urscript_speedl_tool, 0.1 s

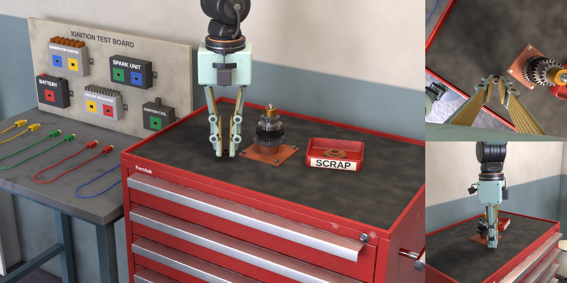R 26 651 1412, 0 100 0, 100 0 -7, 18. Camera 693, 0 41 91, 100 1 0

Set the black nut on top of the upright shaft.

speedl(in_tool([0.005, 0.042, -0.159, -0.03, 0.02, -1.18]), a=5)
rq_move(255)
